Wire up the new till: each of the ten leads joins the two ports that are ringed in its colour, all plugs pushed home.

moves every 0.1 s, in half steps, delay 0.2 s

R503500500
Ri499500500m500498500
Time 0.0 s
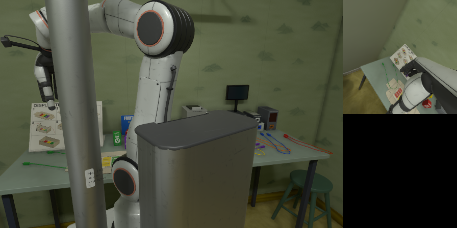C515 R380541443500600499444501583136t521485675i530648677m506649678r482650673l460647646e490485365

Ri497500500m500473498r500485502l500497502
R500498500i494500500m501437479r501441491l502469509
Ri493500499m502423446r502416458l509424494
Rm503444439r503429424l510414454
Rm502477456r502468434l506446431
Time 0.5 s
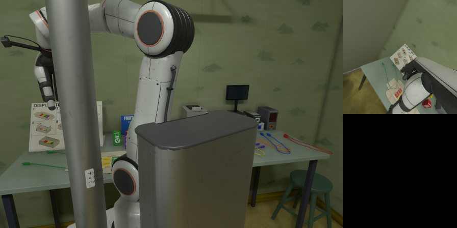C515 R380541443500600499444501583119t521485675i525648677m506601666r483608670l462627654e490485365

Rm501495483l502485448
Rm500498491r501500492l500500482
Rm500500494r501500497l501500497
Rl501500498 B500498499
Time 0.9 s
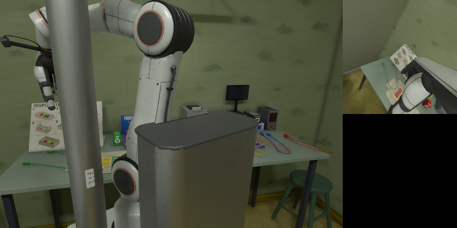C515 R380541443500600499444501583097t521484675i522643678m509562611r485557596l469555588e490485365

B500493498
B500486495
Rl500501499 B500479492
Rl500501499 B499472490
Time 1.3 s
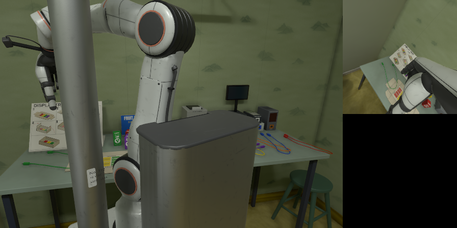C515 R381541444501600499444501583097t521484675i522643678m509562606r486557594l470555586e491485365

B499465488
B499459486
B499453483
B498449481
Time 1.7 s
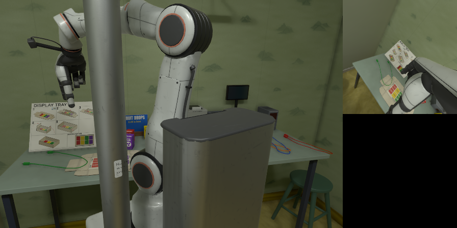C515 R395541455501600499447501585097t521484675i522643678m509562606r486557594l470555585e501485371

B498444480
B498440479
B498436477
B498432475
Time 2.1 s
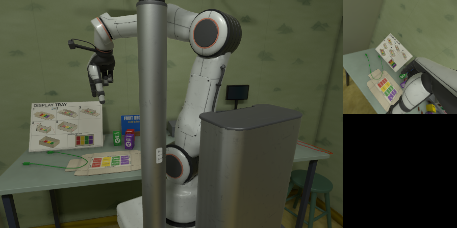C515 R420541472500600499452501588097t521484675i522643678m509562606r486557594l470555585e520485382

B498430475
B497428475
B497428474
B497428474
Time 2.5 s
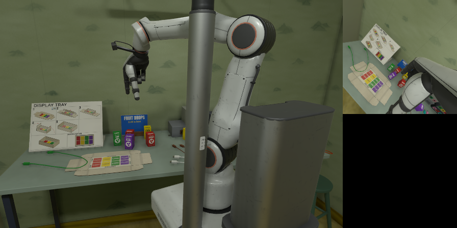C515 R454541492500600499459501591097t521484675i522643678m509562606r486557594l470555585e546485395

B498428474
B498429475
B498431475
B498435476
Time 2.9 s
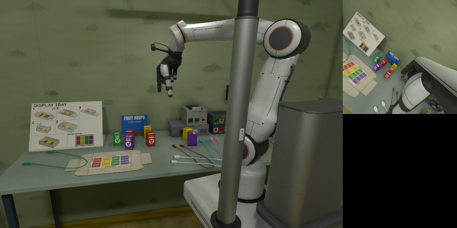C515 R491541510500600499466501594097t521484675i522643678m509562606r486557594l470555585e575485406

B498437477
B498441479
B498445481
B498450482
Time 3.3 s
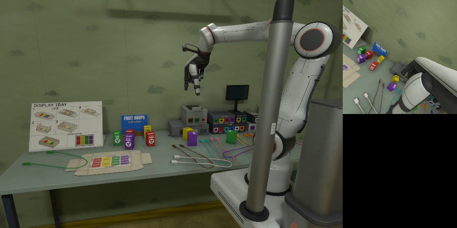C515 R526541524500600499473501596097t521484675i522643678m509562606r486557594l470555585e603485414

B499456484
B499462486
B499468489
B499475491
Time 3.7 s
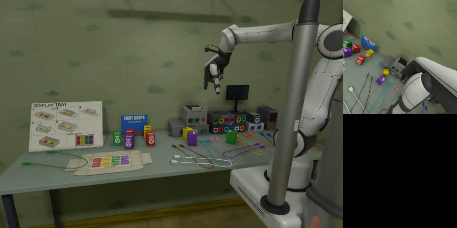C515 R552541533500600499478501597097t521484675i522643678m509562606r486557594l470555585e624485419

B500482493
B500489496
hold
hold
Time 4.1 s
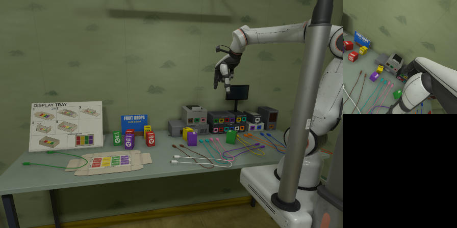C515 R565541537500600499480501598097t521484675i522643678m509562606r486557594l470555585e636485421

hold
hold
hold
hold
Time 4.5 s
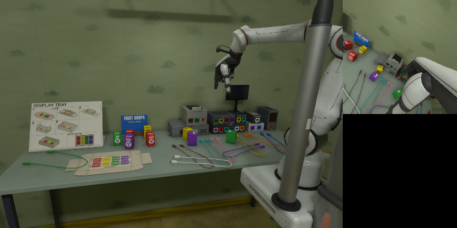C515 R565541537500600499480501598097t521484675i522643678m509562606r486557594l470555585e637485421

R502506499e500506500
R502518499e500518500
R503530500e500532500
R503540500e500540500
R500550500e500542500
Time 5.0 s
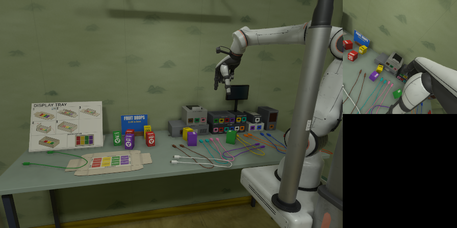C515 R565543537500600499480501598097t521484675i522643678m509562606r486557594l470555585e637486421

R500548500e500542500
R502544499e500542500
R503542500e502542499
R503542500e500542500
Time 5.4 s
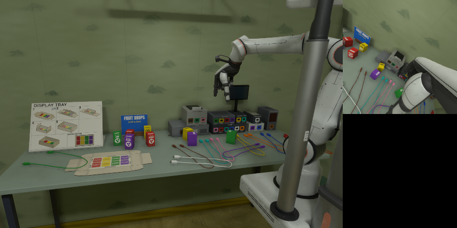C515 R565552537500600499480501598097t521484675i522643678m509562606r486557594l470555585e637495421

R502540499e500542500
R502540499e500542500
R502538499e500540500
R502540499e500540500
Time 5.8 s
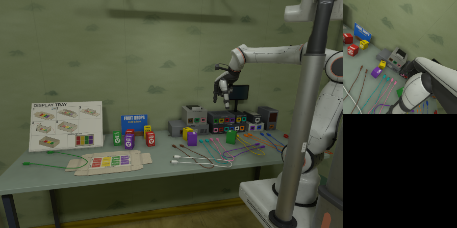C515 R565563537500600499480501598097t521484675i522643678m509562606r486557594l470555585e637505421

R502538499e500540500
R503538500e500540500
R501538502e500540500
R500538500e500540500
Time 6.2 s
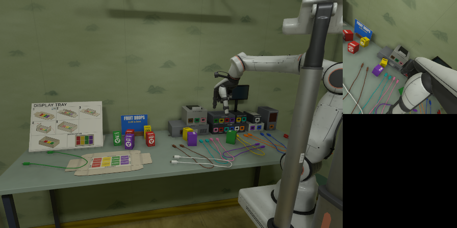C515 R565571536500600499480501598097t521484675i522643678m509562606r486557594l470555585e637513421

R502532499e500540500
R502524499e500538500
hold
hold
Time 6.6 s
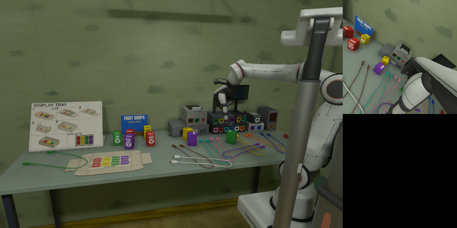C515 R565579537500600499480501598097t521484675i522643678m509562606r486557594l470555585e637522421

hold
hold
hold
R501504514500502503500t500501501i499500500
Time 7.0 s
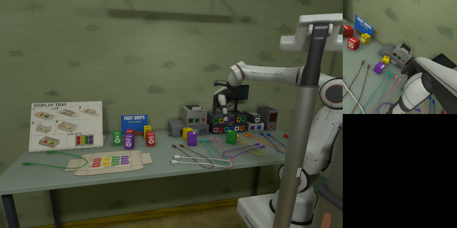C515 R565581537500600499480501598097t521484675i522643678m509562606r486557594l470555585e637525421

R500508533499504508500t500507501i500495500
R498512550498506511500t500513501i500490500
R498514560498506514500t500514501i500489499
R495518566499508516500i500490500
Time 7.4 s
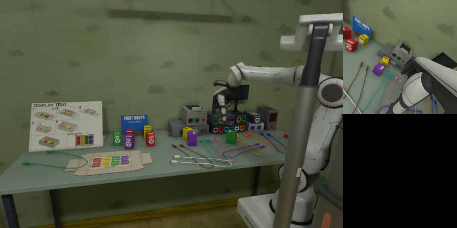C515 R565582540497600499482501598095t521485675i521641678m509562606r486557594l470555585e635524423

R496518571499510518500i500488500
R501520567499510518500t500503498i500487500
R508520560500510520500t500508500i500489500
R517520542501512524500t500513500i500489494
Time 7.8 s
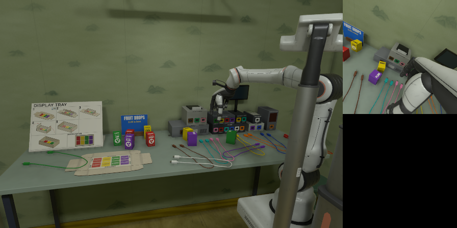C515 R563586556485599496488502599072t522500677i522624678m509562606r486557594l470555585e628523432

R528520524502514526500t500512500i500495499
R538520511502516526500t500511500i500496496
R545522506501516522500t500509498
R555530506501520514500t500506499i500494498m500500499l500500499
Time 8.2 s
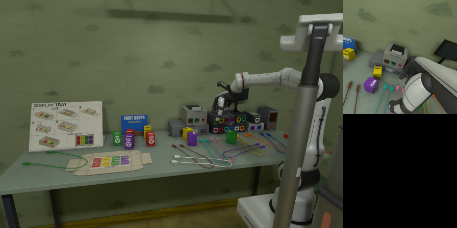C515 R566591564468595498496501600052t522513677i522612675m509562606r486557594l470556585e626522435

R560534507502524509500t500516499i501483496m500500496r500501497l500500497
R564536509501524504500t500501500i500501500m500499500r499500500l501500500
R566538510500524500500t500506499i500499499m500499500r499500500l501500500
R564538512500524497500t501513498i501492498m500500497r500500497l501501498
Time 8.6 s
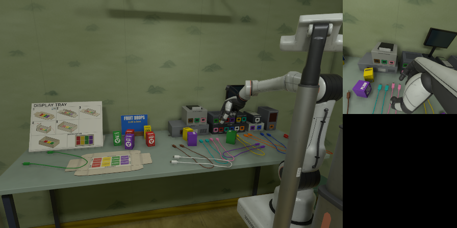C515 R577597566458591504512501599033t522527676i522600672m509562603r486558592l469556583e627523431

R563536510500524497500t500497497i500505500m500501501r500500501l500500501
R563534510500524497500t500500501i500499500m500501500r500500499l500500499
R560534510499524496500t500505500i500496499m500500497r500501497l500500497
R552530508497520492500t501513500i501487497r500500496l501501496
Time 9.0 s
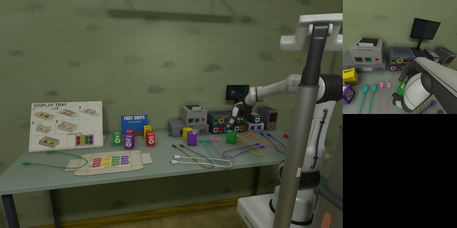C515 R591605569459591511529501596031t522530673i522603672m509562604r486557592l470556583e627523429

R544524509496518488500t501510499i501492498m500500495r500500496l501501496
R538520507496514488500t500502500i500499500m500500496r500501496l501501497
R529516505497512490500t500498500i500502501m500500496r500501496l501501497
R522512503497510490500t500496500i500503501m500500496r500501496l500501497
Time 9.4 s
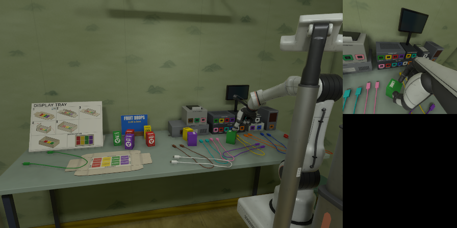C515 R602611571465593515543501590017t523540674i523593669m509562599r486557588l470557579e626523431

R517506502497506492500m500500496r500501496l500501497
Ri500502500m501500496r500501496l500501497
R503500500t500499500m501501496r499501497l500501497
Rm500501497r499501497l500501498
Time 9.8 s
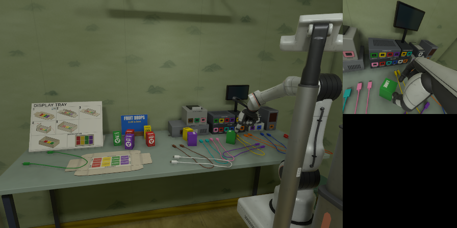C515 R607614572471595515548501588022t523536674i523596670m509562593r486559583l469558575e626523433

Rm500502498r499502498
R500500500t500499500
R488504507i500501500m500501499
R474510512
R471522512502500499500
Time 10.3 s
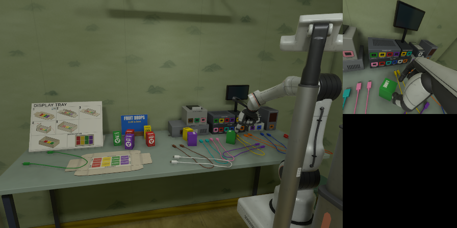C515 R607614572471595514548501588024t523536674i523597670m509564589r485560580l469559572e626523434

R477532510t500499501r501501499l500500499
R488538507
R497538502t500497501i500501501l500500501
R502534499t500499500m500499501r499500501l501500501
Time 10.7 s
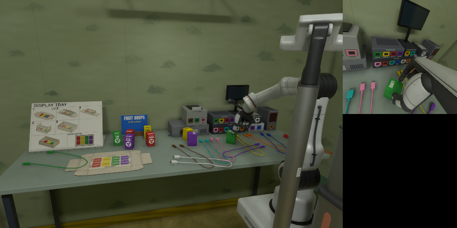C515 R602618574472595515548500588025t523535674i523598670m509564589r485561580l469559572e625522438

R502524499t500501500i500499500
R502512499t500503499i500498499r499500500
Rt500504499i500497499
Rm500501499
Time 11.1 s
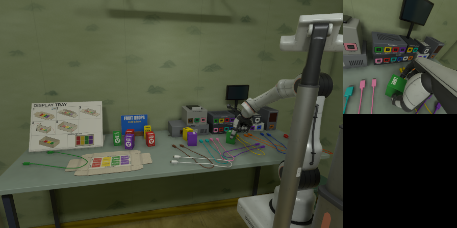C515 R601626575472595515548500588028t522532675i523600671m509564590r486561580l469559573e625523442

Rt500502500
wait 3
R502496499
hold
hold
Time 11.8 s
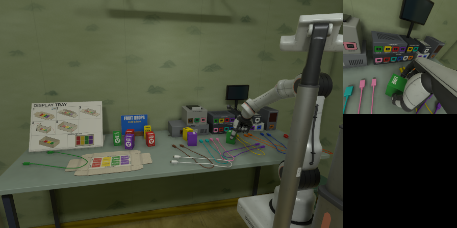C515 R601626575472595515548500588027t522533675i523599671m509564589r486561580l469559573e625523442

Ri500499500
hold
Rt500501500
Rt500499500i500499500
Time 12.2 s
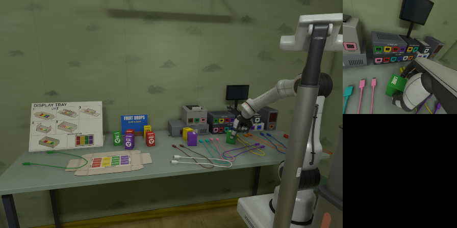C515 R601626575472595515548500588027t522533675i523599671m509564589r486561580l469559573e625523442

Ri500500499
hold
Ri500501500
hold
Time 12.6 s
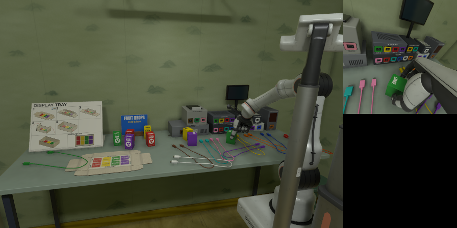C515 R601626575472595515548500588028t522532675i522599671m509564589r486561580l469559573e625523442

Rt500499500
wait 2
Rt499489501i499509500m500499504r500499503l501499502
Rt500492496i500504492m500497517r500496514l501496512
Rt500496492
Ri501498491
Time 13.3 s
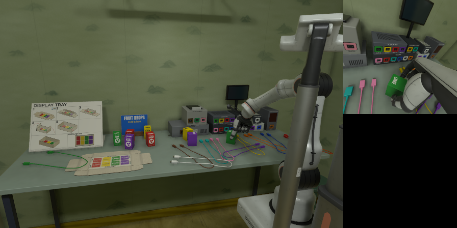C515 R601626575472595515548500588036t522526675i522605671m509563591r486560581l469559574e625523442

Rt499498500i501497492
Ri501496494
Rt500503496i501496497
Rt501507487i500496499
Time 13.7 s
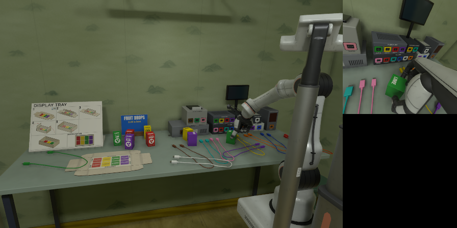C515 R601626575472595515548500588036t521524670i523602658m509561606r486557593l469555585e625523442

R500500500t501506488i500495500
R499502498t501504490i500500499
R499502498498498501500t501503495i500501500
R502500499t499499503i500499500
